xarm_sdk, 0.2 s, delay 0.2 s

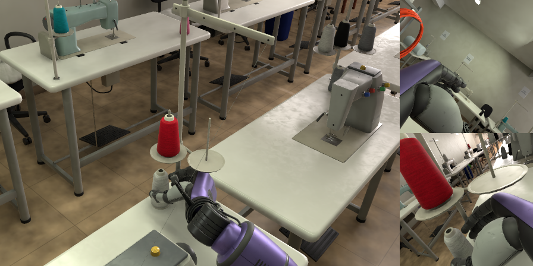R 657 -972 85, 65 -57 -50, -66 -75 0, 69, tips 26 35 218, 37 129 219, 7 129 219, -22 131 213, -48 134 191. L 562 45 480, -2 -100 -9, -97 4 -24, 168, tips 26 18 216, 37 -182 218, 7 -183 219, -22 -184 213, -49 -181 180. Camera 681 96 1008, -9 -83 -55, -100 7 6
right.set_servo_cartesian([656.6, -971.8, 84.9, 179.7, -59.9, -41.1])
right.set_gripper_position(347)
right.move_thumb(26.2, 34.6, 217.8)
right.move_index(36.6, 129.3, 219.1)
right.move_middle(7.1, 129.4, 218.9)
right.move_ring(-21.7, 130.6, 212.9)
right.move_little(-47.8, 134.5, 191.0)
left.set_servo_cartesian([562.3, 45.2, 479.9, -110.6, -75.1, -161.2])
left.set_gripper_position(850)
left.move_thumb(26.2, 18.5, 216.2)
left.move_index(36.9, -182.3, 218.3)
left.move_middle(6.9, -182.9, 219.3)
left.move_ring(-21.9, -184.0, 212.7)
left.move_little(-49.1, -180.8, 180.0)

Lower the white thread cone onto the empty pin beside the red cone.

right.set_servo_cartesian([660.6, -974.8, 85.0, 179.9, -60.0, -40.9])
right.set_gripper_position(349)
right.move_thumb(26.2, 34.4, 218.0)
right.move_index(36.6, 129.0, 219.3)
right.move_ring(-21.8, 131.4, 212.9)
right.move_little(-47.8, 134.4, 191.0)
left.set_servo_cartesian([562.0, 45.1, 480.1, -110.4, -75.1, -161.6])
